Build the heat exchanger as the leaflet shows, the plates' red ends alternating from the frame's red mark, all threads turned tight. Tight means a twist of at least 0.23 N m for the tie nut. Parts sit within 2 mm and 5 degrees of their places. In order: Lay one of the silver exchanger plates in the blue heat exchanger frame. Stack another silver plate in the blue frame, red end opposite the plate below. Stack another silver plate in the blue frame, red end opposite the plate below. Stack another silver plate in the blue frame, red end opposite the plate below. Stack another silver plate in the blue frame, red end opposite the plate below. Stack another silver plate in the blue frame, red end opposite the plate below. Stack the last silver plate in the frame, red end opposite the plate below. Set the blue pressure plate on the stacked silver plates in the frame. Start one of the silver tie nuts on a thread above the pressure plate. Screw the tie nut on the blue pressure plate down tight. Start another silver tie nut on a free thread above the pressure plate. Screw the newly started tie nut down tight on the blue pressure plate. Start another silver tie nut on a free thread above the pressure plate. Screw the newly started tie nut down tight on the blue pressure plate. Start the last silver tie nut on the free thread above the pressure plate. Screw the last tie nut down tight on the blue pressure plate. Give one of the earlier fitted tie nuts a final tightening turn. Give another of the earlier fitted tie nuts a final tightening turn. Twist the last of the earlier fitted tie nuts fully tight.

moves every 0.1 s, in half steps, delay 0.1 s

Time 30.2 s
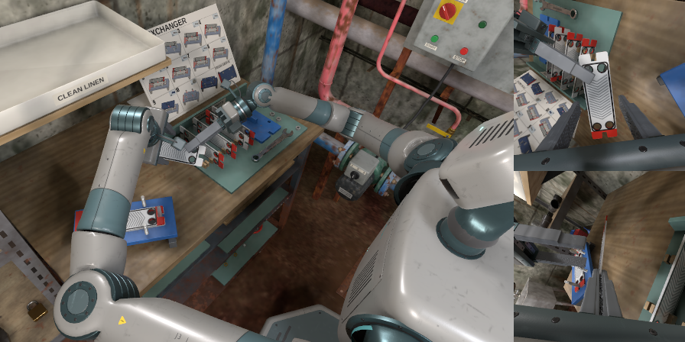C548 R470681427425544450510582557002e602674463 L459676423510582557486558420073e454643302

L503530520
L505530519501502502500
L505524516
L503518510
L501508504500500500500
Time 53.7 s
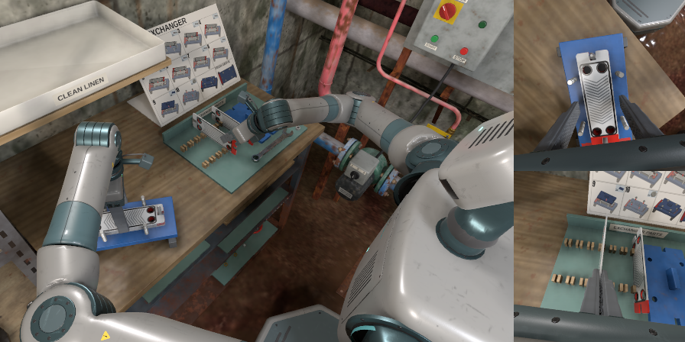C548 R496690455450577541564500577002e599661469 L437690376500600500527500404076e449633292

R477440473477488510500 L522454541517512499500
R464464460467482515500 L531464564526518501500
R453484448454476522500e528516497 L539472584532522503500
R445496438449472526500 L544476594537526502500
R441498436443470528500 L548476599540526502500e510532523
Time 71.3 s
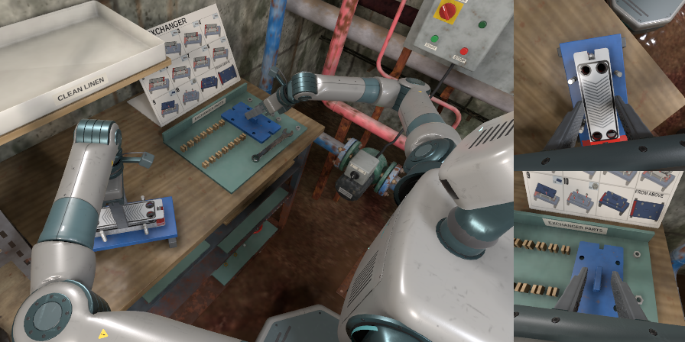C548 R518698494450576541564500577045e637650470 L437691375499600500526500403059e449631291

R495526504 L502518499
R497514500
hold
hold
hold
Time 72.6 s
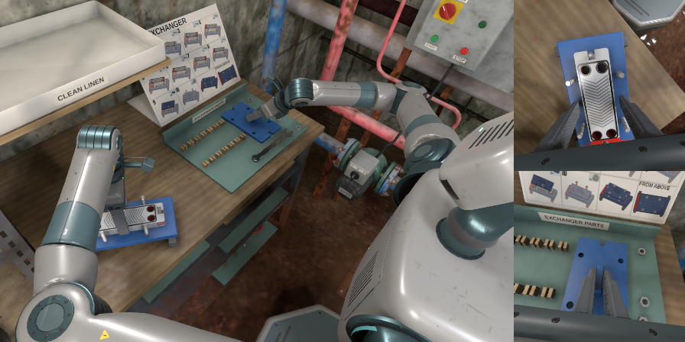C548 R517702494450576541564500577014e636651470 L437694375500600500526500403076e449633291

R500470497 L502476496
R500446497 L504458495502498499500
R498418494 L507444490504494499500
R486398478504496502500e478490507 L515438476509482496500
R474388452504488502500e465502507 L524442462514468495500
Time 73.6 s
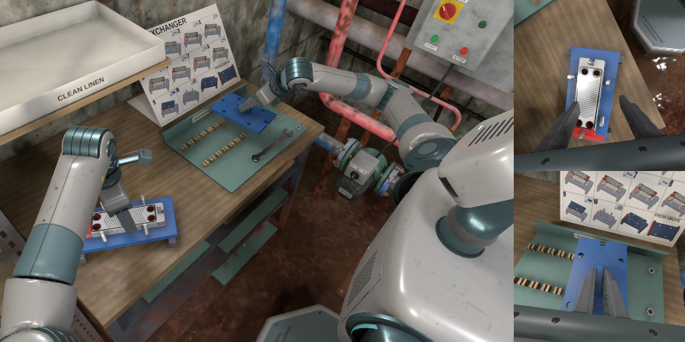C548 R505680477446578532551500586014e619653472 L444678365503598517560512421076e446630267

R410462362502464503500e383532491 L522466430527436487500
R409474361502466503500e381534485 L511470426529436485500
R408480359502466503500e379532479 L500472424529436485500
R408482359501466504500 L491474422529436485500e527524377
R409484358500466503500 L487474420527436487500
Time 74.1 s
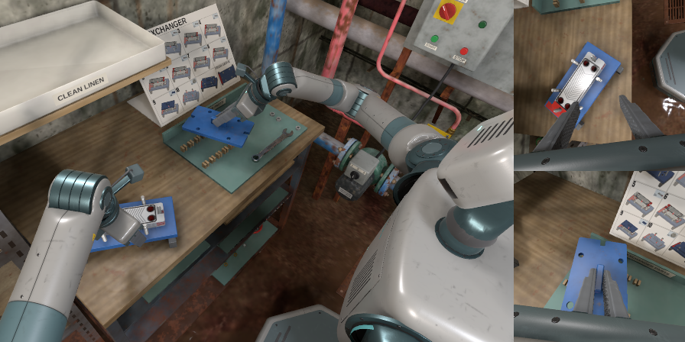C548 R486676450439577518529500596014e594660469 L446671351499593538590518459076e449634241

R410484360500464503500 L485474418527438487500
R410484360500466503500 L484474419527438487500
R413484360500466503500 L484474419527438487500
R413484360500466503500 L484474419527436487500
R413484360500466503500e385508439 L485474421527438487500
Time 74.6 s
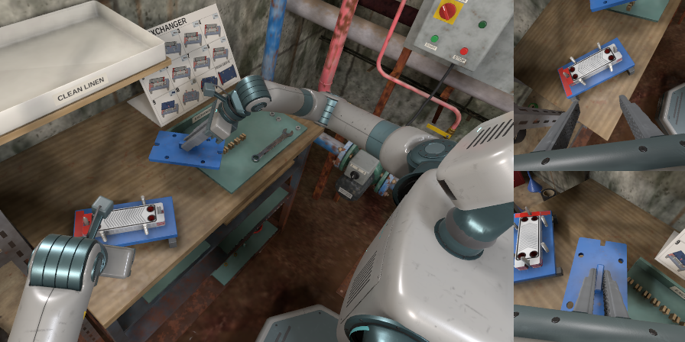C548 R466675421436577502504500600014e569662460 L443666334486584552599512507076e458636216

R414484362501466504500 L486476425526442488500
R416484363501466504500 L489480440521454491500
R419488368500468503500 L493486455515466493500
R427492382500476503500
R435496399500482503500 L499494488
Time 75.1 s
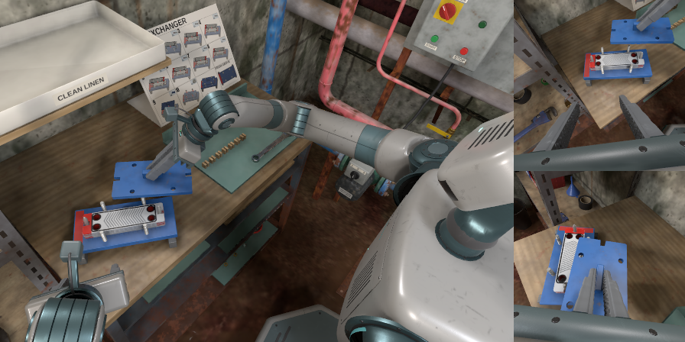C548 R447675392438577487480500598014e547662446 L439663321473577558591501542076e467634201

R447500417e438508439 L503496498
R458502432e450512445
R471502449e464512457 L506496501500500500500
R482500463e475506471
R493494480e488504484
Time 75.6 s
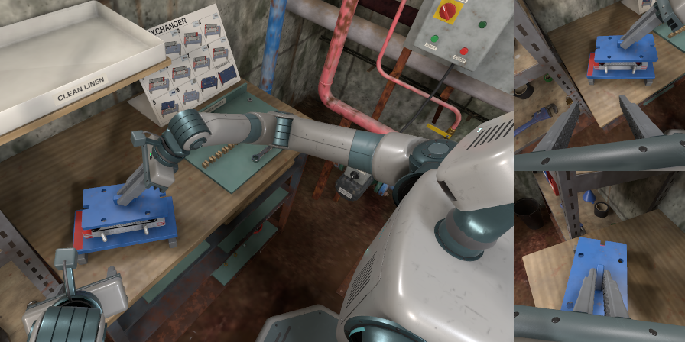C548 R436678376438577484474499597014e536663435 L439663320472577558590500544076e468634200

Re495500494
hold
hold
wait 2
R504486499498500504500
hold
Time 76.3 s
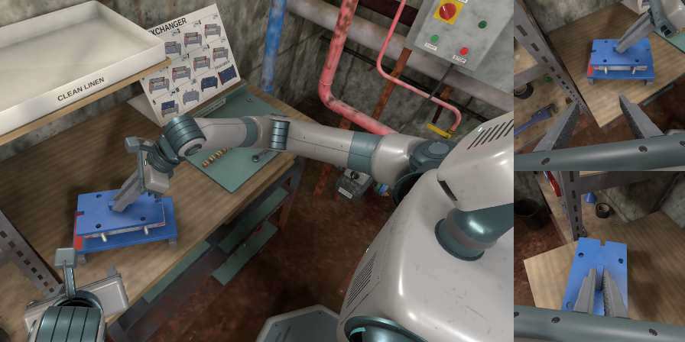C548 R435678375438577484474500597014e536664434 L439663320472577558590500544076e468634200

R506486501 L507496502
hold
L507494502
hold
L506496501
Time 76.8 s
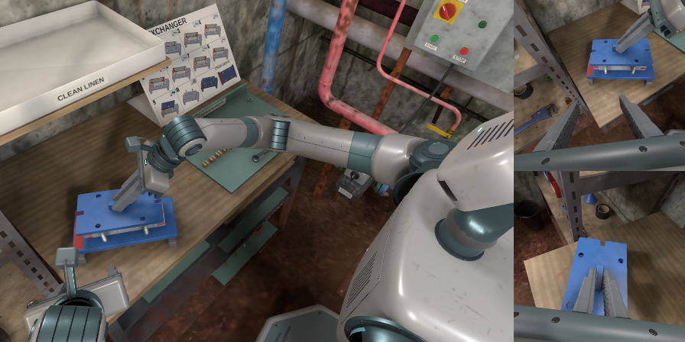C548 R435678375438576483474500597014e536664435 L439662321472577558590500544076e467634201

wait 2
R506490501
R507496502
R507502502
R507508502
R507510502
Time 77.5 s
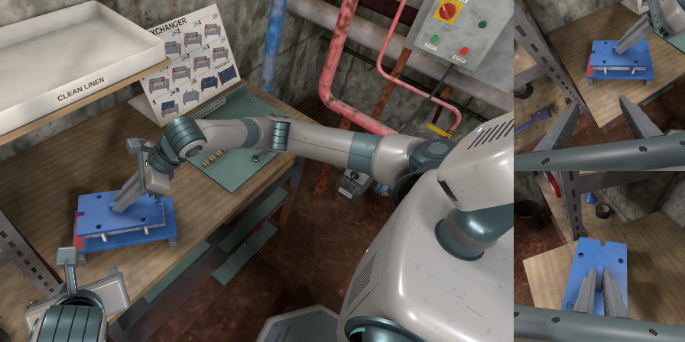C548 R435681375437576483474500597014e537665435 L439662321472577558590500544076e467634201

R507514502500500500500
R507514502
R506514501
R506512501
R506512501
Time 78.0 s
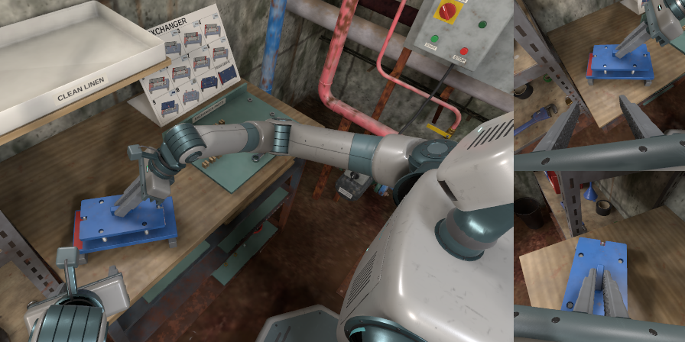C548 R435686375438577483474500597014e538668435 L439662321472577558590500544076e467634201

R506506501
R507502500
hold
hold
R506492501
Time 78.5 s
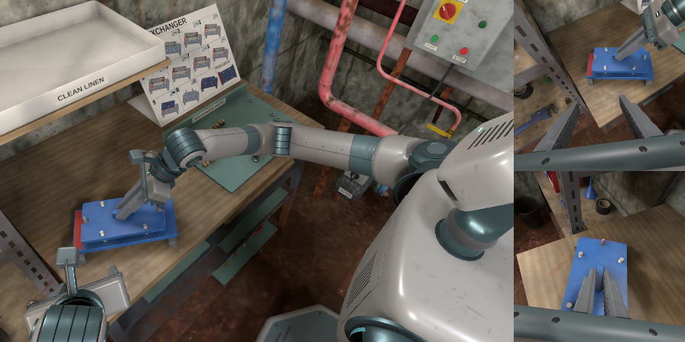C548 R435688375438576483474500597014e539669435 L440662321472577558590500544076e467634201

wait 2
R509492498
R514492495
R522492489
R530492480
R538492474
R546492468
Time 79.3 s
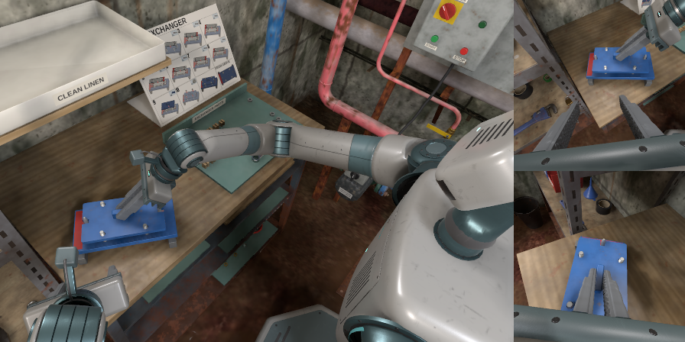C548 R435688375437576484474499597014e539669435 L439663321472577558590500544076e467634201

R548492464
R546494465
hold
R521494481
hold
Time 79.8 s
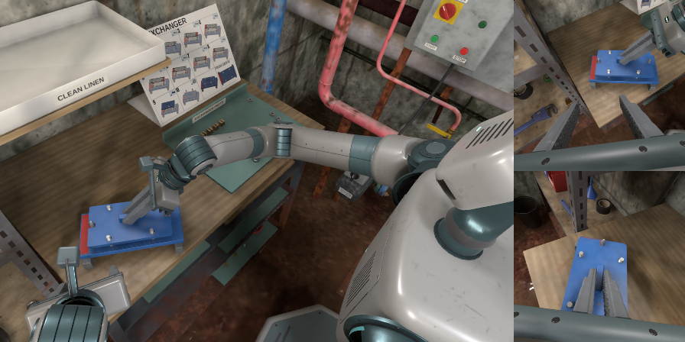C548 R440688372437576485476498597014e540670435 L440662321472577558590500544076e468634200

hold
hold
hold
R508492491496498498500
R500490497497500500500
hold
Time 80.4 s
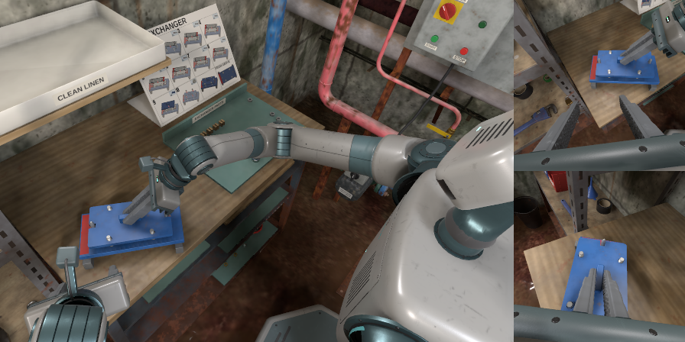C548 R440688372437576485475499597014e540670435 L440662321472577558590500544076e467634200

R496498498499500498513
hold
R502498499499500498500
hold
hold
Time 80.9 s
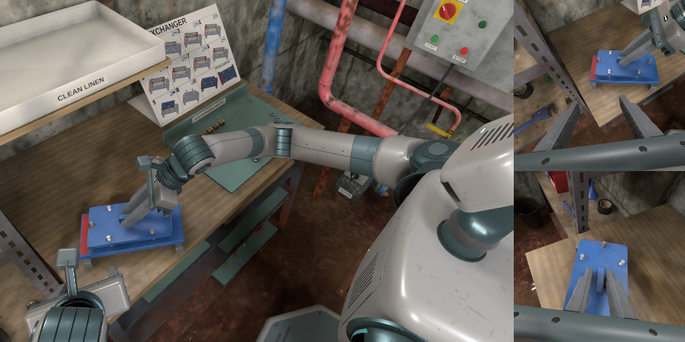C548 R440687371437576484475500597027e539670434 L440662320472577558590500544076e467634200

hold
R503496500
R503486500
R504472502
R514458515499510498500e491486502
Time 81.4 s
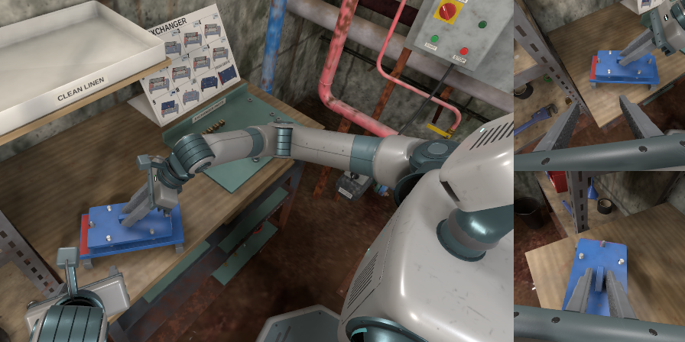C548 R440686371437576484475500597027e539669435 L440662321472577558590500544076e467634201

R527448535498524494500
R552454571497550490500
R577468605493574485500
R601484632493596480500e518466539
R614494649491610479500e525430562
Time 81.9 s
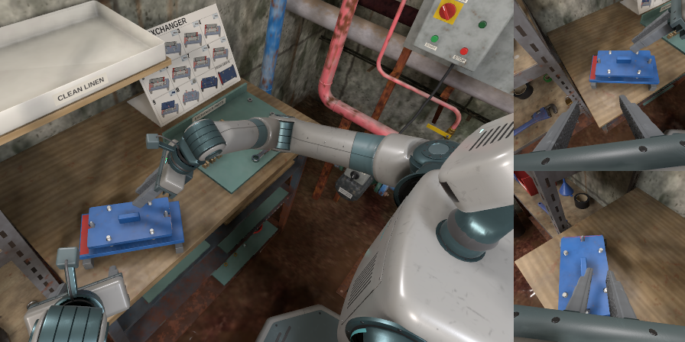C548 R451679386441581504512504599027e540665439 L440662321472577558590500544076e467634201

R622500656493618478500e528388579
R629500659492620476500e538368586
R633502658489622478500e547366582
R633502655485622481500e562374578
R632504650482622486500e582380578
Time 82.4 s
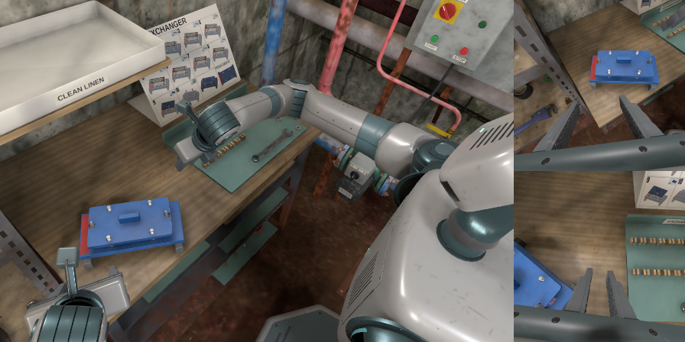C548 R476679418473589535583503556027e549641455 L440662321472577558590500544076e467634201

R632502646478622491500e601380576
R631504642476620495500e613378569 Le498498501
R630504637476620498500e625384561
R628508634477620503500e627428551
R622514631478622507500e632476545
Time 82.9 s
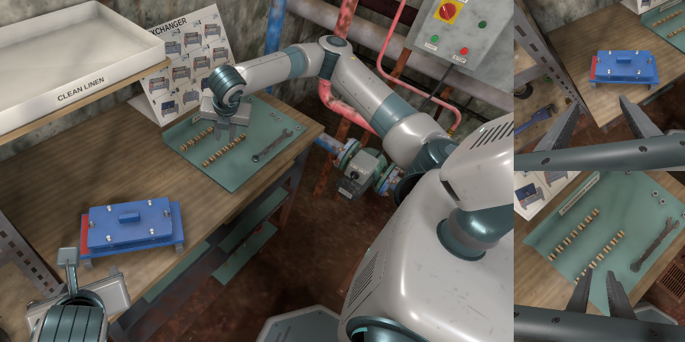C548 R502681448505596529596503473027e573618470 L440662321472577558590500544076e467634200

R617526630481620512500e642512540
R614536629484620515500e643524532
R610544627487618520500
R607546627490618520500
R604548627491616522500
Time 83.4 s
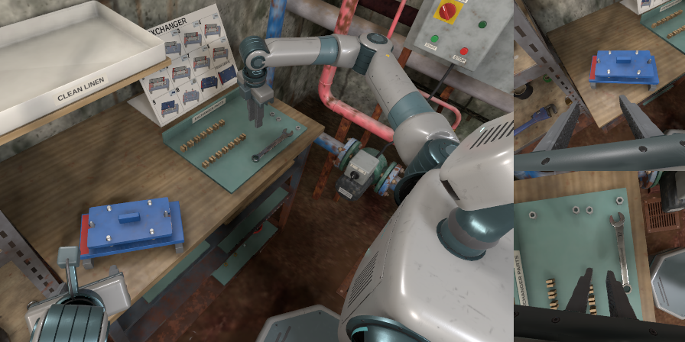C548 R525688475510599508541503409027e603621477 L440662321472577558590500544076e467634200

R600548625493610520500
R589546613495592516500
R574540594497570512500
R553530566499542508500
R533520540501522504500
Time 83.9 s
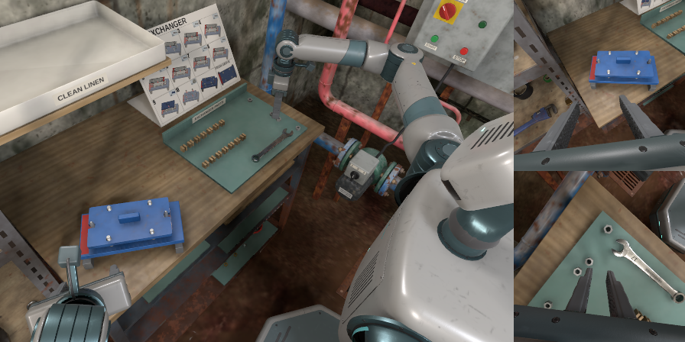C548 R542698497501600499480500402027e624626476 L440662321472577558590500544076e467634200

R517510519
hold
hold
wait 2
R502502499
R502508499
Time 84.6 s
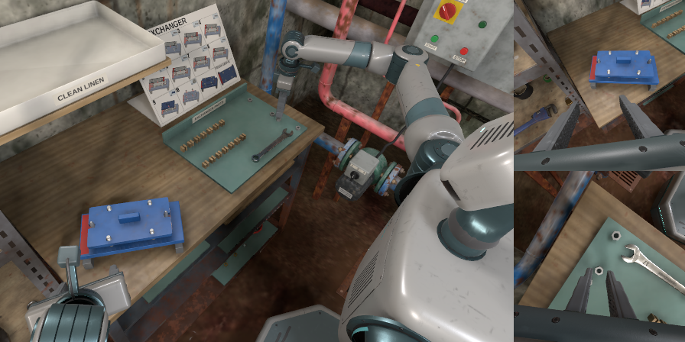C548 R544700500500600500476500403027e626626476 L440662321472577558590500544076e467634201

R502518499
R502526499
R502530499
R502528499
R502522499
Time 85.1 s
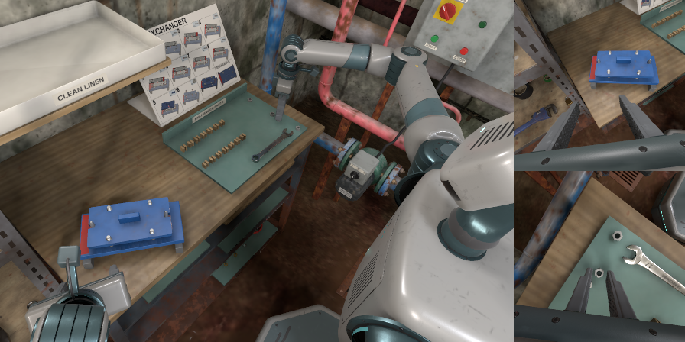C548 R544704500501600500476500403027e625628476 L440662321472577558590500544076e467634201

R502516499
hold
hold
hold
hold
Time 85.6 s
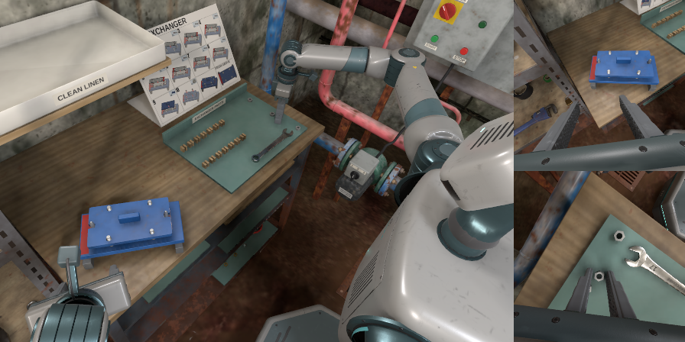C548 R544707500501600500476500403027e625628476 L440662321472577558590500544076e467634201

hold
R502498499498498501484
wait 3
R500496497
R499486496503498500493
R494472489503494500500
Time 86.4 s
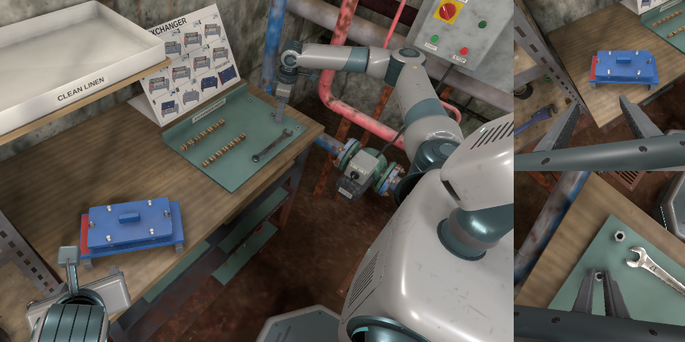C548 R544707500500600499477499403016e625628476 L440662321472577558590500544076e467634201

R479452473500474500500
R461438449500452500500
R435432419500422500500
R414432394500398500500e428482507
R401432377499382498500e409480506
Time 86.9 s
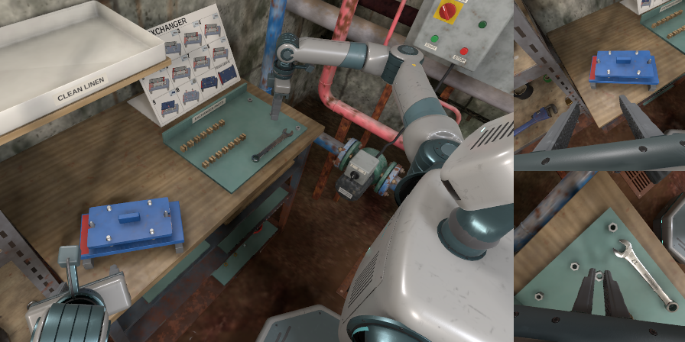C548 R533694486500600500524500403016e620626476 L440662321472577558590500544076e467634201

R396432370499376498500e392476504
R396436368499374498500
R395442366500372500500
R394452364498372501500
R391462364498372501500
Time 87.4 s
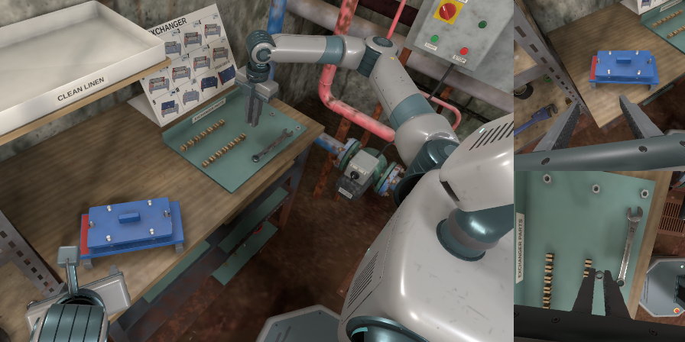C548 R513683461501600500588500452016e596622476 L440662321472577558590500544076e467634201

R390474363500372500500e357486468
R388484359500372500500
R388488359498372501500
R388490359498372501500
R388492359498372501500e358496430
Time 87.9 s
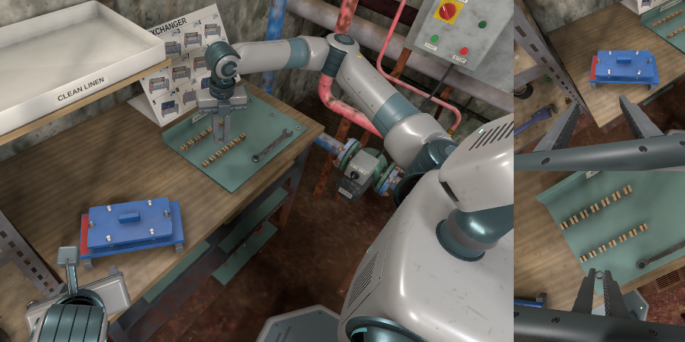C548 R489680432501600500591499542016e566620467 L440662321472577558590500544076e467634201

R388494359500372503500e356494416
R388496359500372503500e361494407
R389498361500372503500
R392500366498376501500
R399506374498386501500
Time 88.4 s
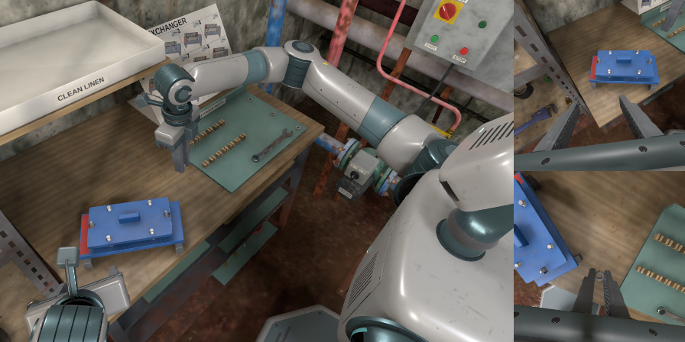C548 R465679403501600501522499598016e537619448 L440662321472577558590500544076e467633200

R415514392500410503500
R433524415500436503500
R456526446500464503500
R477524470
R490514487
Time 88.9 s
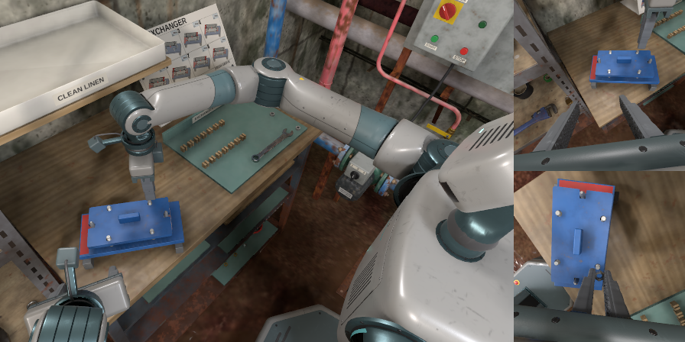C548 R451684386500600501477500597016e523622432 L440662321472577558590500544076e467633201

hold
hold
hold
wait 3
R505498504
hold
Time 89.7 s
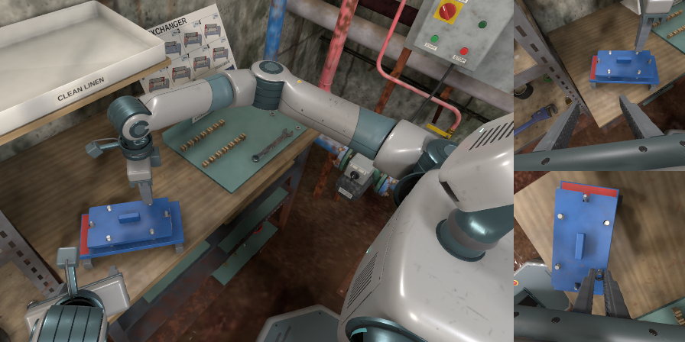C548 R451685386500600500477500597016e523622431 L440662321472577558590500544076e467633201

hold
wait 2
R504502502e497498500
R504504502e500500500
R504508502e499502498
R503512500
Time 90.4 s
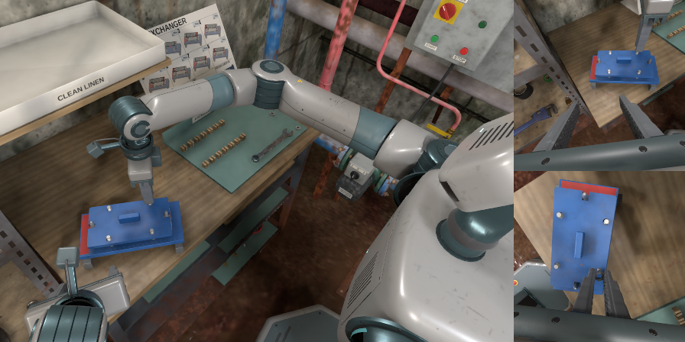C548 R451685386500600500477500597016e523622432 L440662321472577558590500544076e467633201

R503516500
R501518502
R502516503
R503512500
R503508500
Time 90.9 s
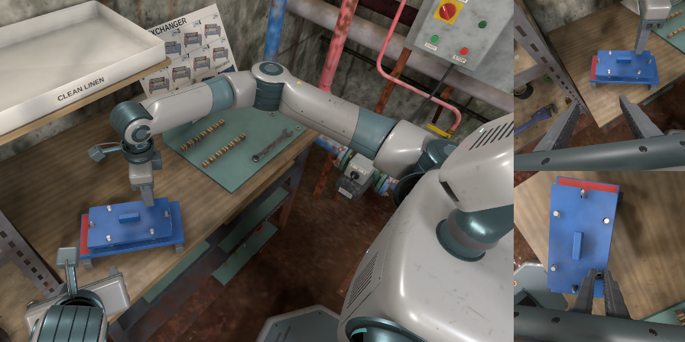C548 R451689386500600500477500597016e523624432 L440662321472577558590500544076e467633201

R503508500
hold
hold
R504500502498532501500
R504500502500566500500
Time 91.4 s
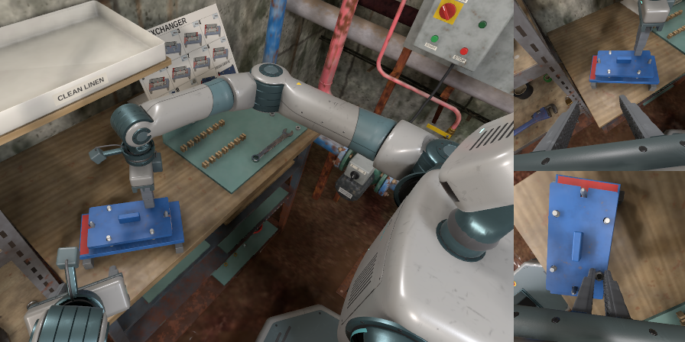C548 R451690386500600500477500597016e523625432 L440662321472577558590500544076e467633201

R504500502500602500500
R504500502500624500500e496506495
R504500502500638500500
R504500502500642500500e496504495
R504500502500644500500
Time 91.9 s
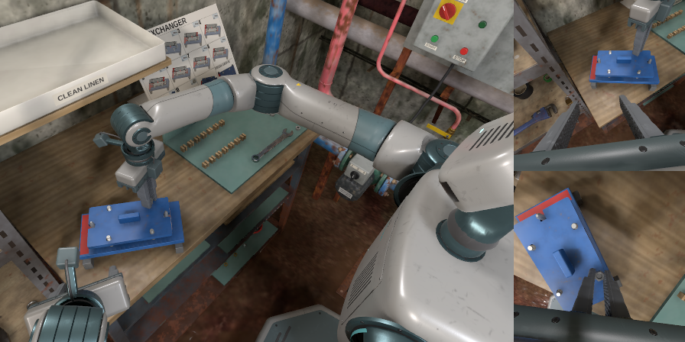C548 R451690386500600500552500585016e523626432 L440662321472577558590500544076e467633201

R504500502500644500500e496504495
R504500502500644500500
R504500502500644500500
R504500502500644500500e498504497
R504500502500644500500
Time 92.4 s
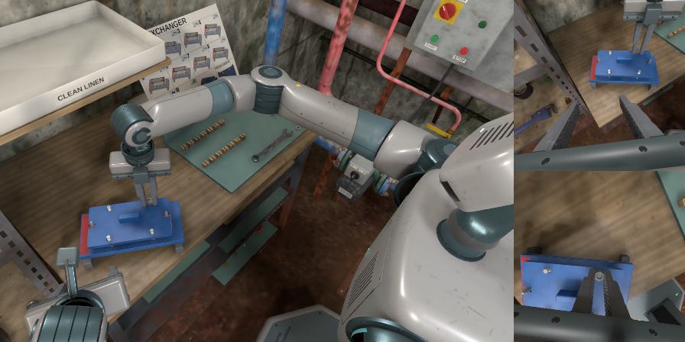C548 R451690386500600500600500499016e523626432 L440662321472577558590500544076e467633201

R504500502500644500500
R503500500499644498500e495508494
R503500500499644498500
R503500500500644500500
R503500500500644500500e496506495
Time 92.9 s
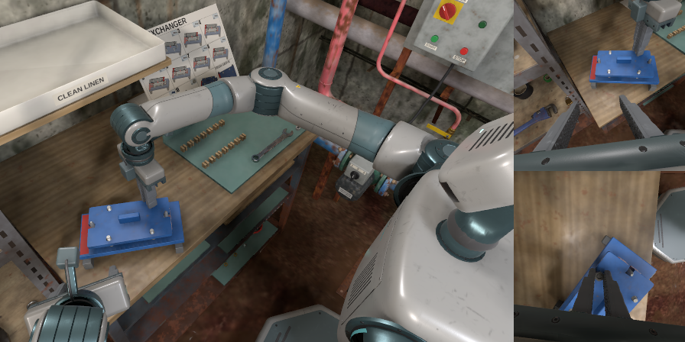C548 R451690386500600500541500409016e523628432 L440662321472577558590500544076e467633201

R503500500500644500500
R503500500500644500500
R503500500500644500500e496506495
R501500502499644498500
R501500502499644498500
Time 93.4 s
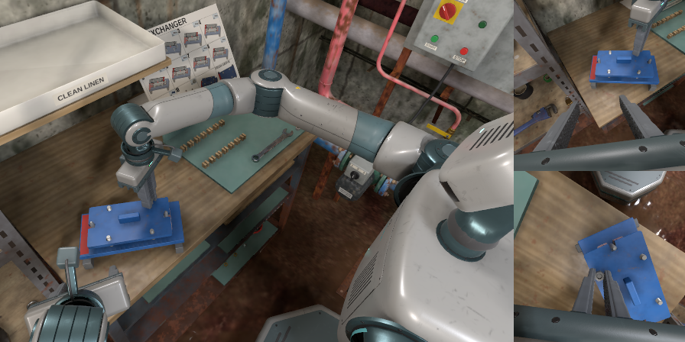C548 R451690386500600500451500413016e523628432 L440662321472577558590500544076e467633201

R501500502500644500500
R501500502500644500500e502508499
R501500502500644500500
R501500502500642500500
R502500503500630500500
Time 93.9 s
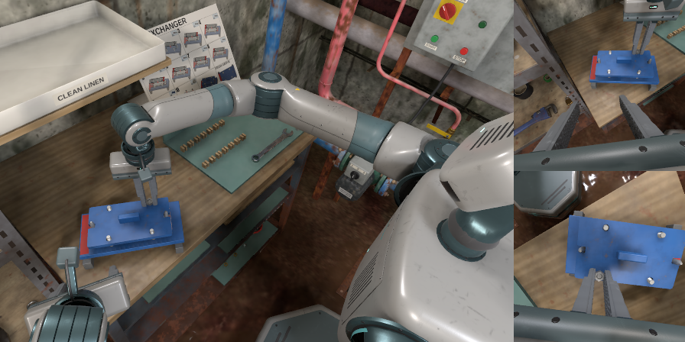C548 R451690386500600499400500498016e523630432 L440662321472577558590500544076e467633201

R502500503500612500500e498506497
R502500503500576500500
R501500502500540500512
hold
R503500500500496500500
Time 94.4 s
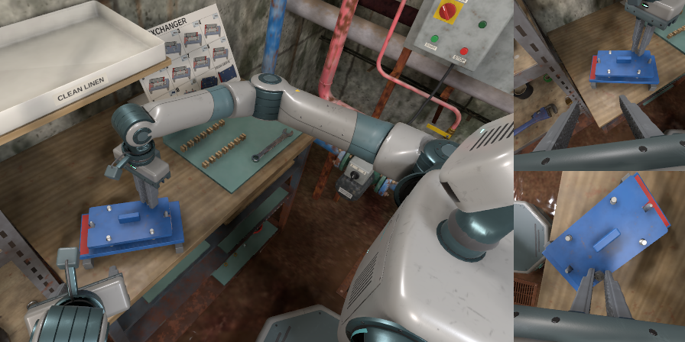C548 R451690386500600500417500556028e523631432 L440662321472577558590500544076e467634201

R504498499500466500500
R504496499500434500500
R503496500500400500500
R503498500500376500500e498494497
R503498500500360500500
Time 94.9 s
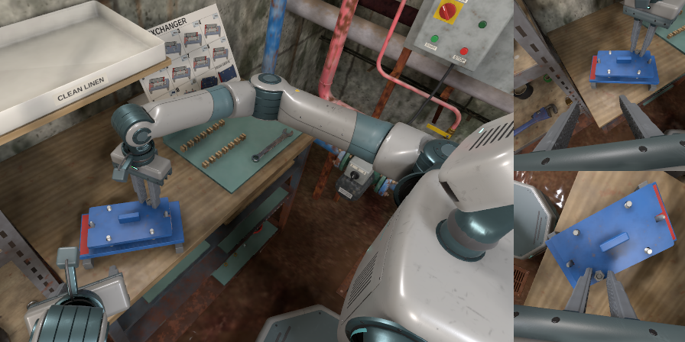C548 R451690386500600500401500511028e523631431 L440662321472577558590500544076e467633201

R503498500498356501500
R503498500498354501500e500492500
R503498500498354501500
R503496500500352500500
R503496500500354500500e496490495
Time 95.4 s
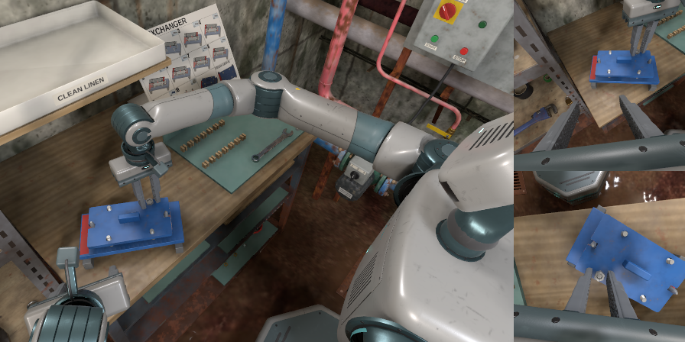C548 R451690386500600499433499426028e523629432 L440662321472577558590500544076e467633201

R503498500500354500500
R503498500501354502500
R503498500498352501500
R503498500498352501500e498494497
R504498502500354500500
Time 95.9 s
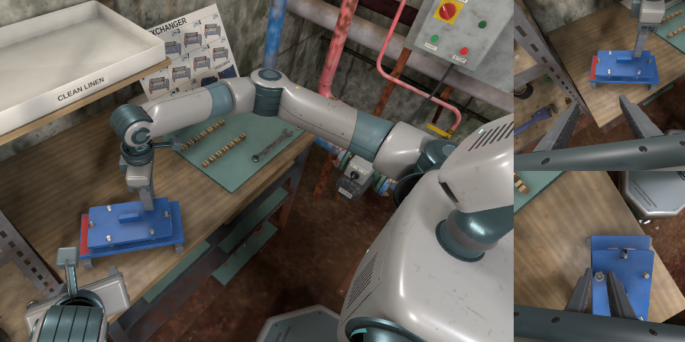C548 R451690386501600499532499405028e523628432 L440662321472577558590500544076e467634201

R504498502501354502500
R503498500501354502500
R503498500500354500500e496496495
R501498502500354500500
R503498500498352501500
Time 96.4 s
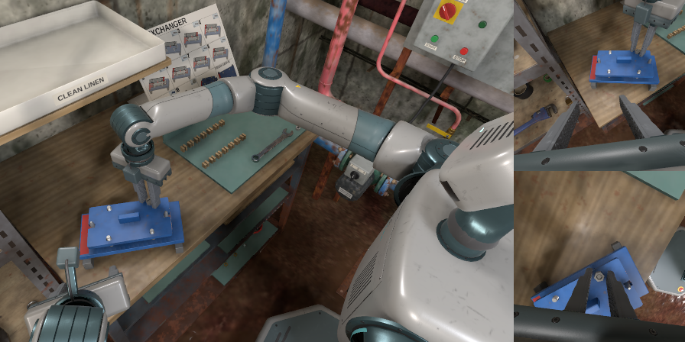C548 R451690386501600500598499480028e523626431 L440662321472577558590500544076e467633201

R503496500498352501500e500496500
R503496500498354501500
R501496502500354500500
R501498502500356500500e496496495
R503498500500368500500
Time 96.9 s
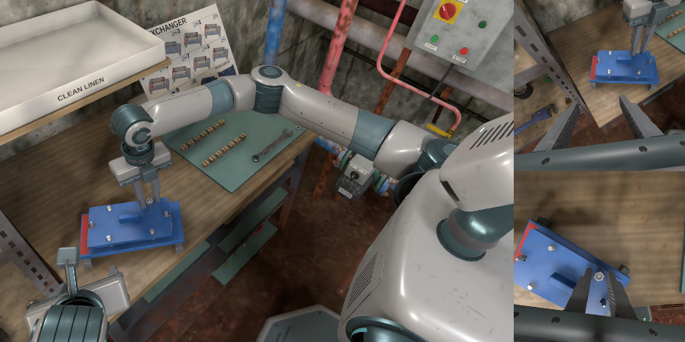C548 R451690386500600500565500576028e523626432 L440662321472577558590500544076e467633200

R503498500498386501500
R503498500498424501500
R503498500498460501472
hold
R503498500501496502500
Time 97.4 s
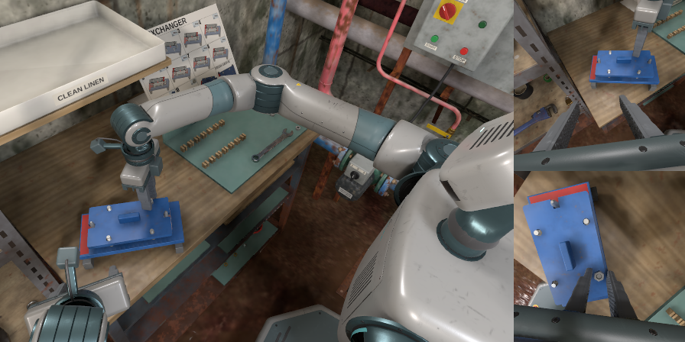C548 R451690386500600500509500600017e523625432 L440662321472577558590500544076e467633200

hold
hold
hold
R504498502500534500500
R504498502500568500500e498500497
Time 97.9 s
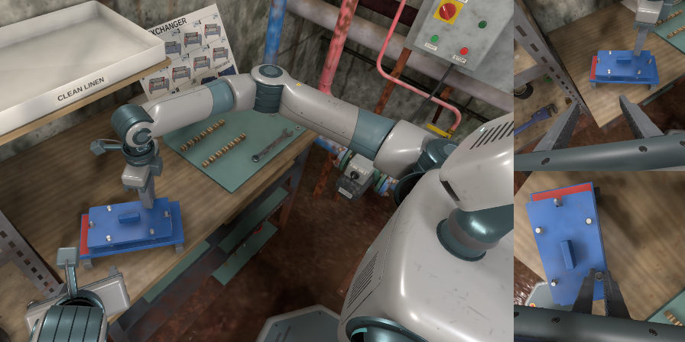C548 R451690386500600500508500600016e523625432 L440662321472577558590500544076e467633200

R504498502500604500500
R504498502500626500500
R504498502500640500500e496504495
R504498502500644500500
R503498500500646500500
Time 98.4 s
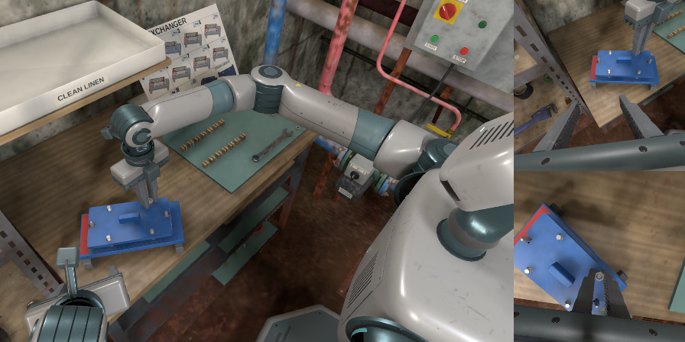C548 R451690386500600500577500564016e523626432 L440662321472577558590500544076e467633201

R503498500500646500500e495504494
R503498500500648500500
R503498500500648500500
R503498500500646500500e496500495
R503498500500646500500
